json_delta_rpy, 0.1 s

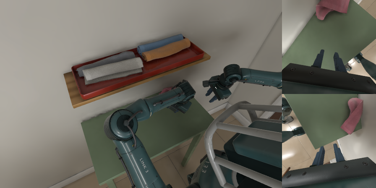R 401 -252 173, 22 0 -97, 97 -14 22, 30. L 437 -43 161, 32 -7 -94, -83 -50 -25, 32. Base. Camera 53 316 836, 60 -29 -75, -44 -90 -1

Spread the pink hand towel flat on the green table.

{"right": {"position": {"x": 4.4, "y": -1.0, "z": -12.5}, "rotation": {"roll": 0.0, "pitch": 1.2, "yaw": -0.4}}, "left": {"position": {"x": 12.1, "y": -2.2, "z": -13.0}, "rotation": {"roll": -1.1, "pitch": 0.8, "yaw": 2.8}}}
